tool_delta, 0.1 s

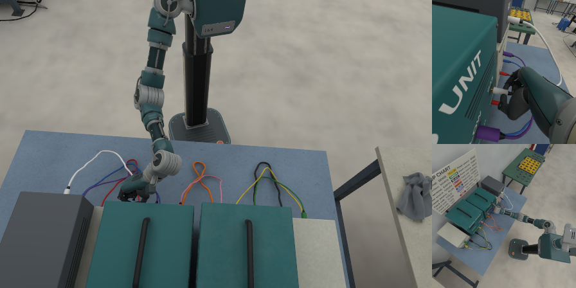R -209 964 284, -7 88 -47, -99 1 17, 2, tips 17 34 106, 18 57 108, 7 45 63, -10 43 56, -22 42 51. Base. Camera 1108, 7 87 49, 100 -8 0

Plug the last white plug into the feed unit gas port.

R506497502500500500498t503519489i504482489m500500500r500500500l500500500 B500500500
